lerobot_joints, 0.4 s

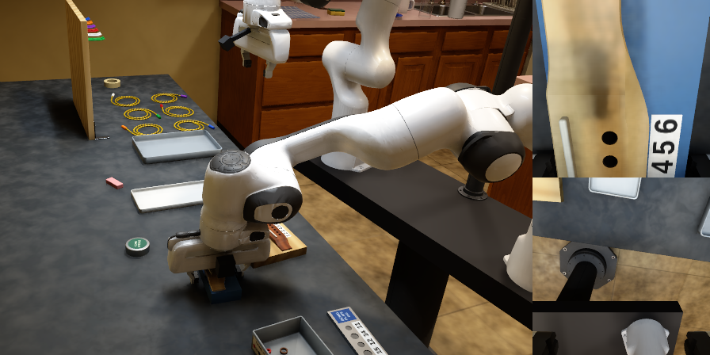R joints 6 -20 6 131 2 68 11, 496 -265 326, 0 0 -100, 0 -100 0, 80. L joints 9 63 19 60 -8 58 -83, 784 70 16, -5 -17 -98, -97 25 0, 80. Camera 1243 836 693, -53 -72 -45, -83 56 8
{"right_j1.pos": 6.0, "right_j2.pos": -19.9, "right_j3.pos": 5.6, "right_j4.pos": 131.4, "right_j5.pos": 2.0, "right_j6.pos": 68.4, "right_j7.pos": 10.5, "right_grip.pos": 100, "left_j1.pos": 8.8, "left_j2.pos": 63.5, "left_j3.pos": 18.9, "left_j4.pos": 59.6, "left_j5.pos": -7.8, "left_j6.pos": 58.0, "left_j7.pos": -82.8, "left_grip.pos": 100}

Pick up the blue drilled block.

{"right_j1.pos": 6.0, "right_j2.pos": -19.8, "right_j3.pos": 5.6, "right_j4.pos": 131.4, "right_j5.pos": 2.0, "right_j6.pos": 68.3, "right_j7.pos": 10.5, "right_grip.pos": 100, "left_j1.pos": 9.0, "left_j2.pos": 63.5, "left_j3.pos": 18.7, "left_j4.pos": 59.5, "left_j5.pos": -8.0, "left_j6.pos": 58.0, "left_j7.pos": -82.6, "left_grip.pos": 50}
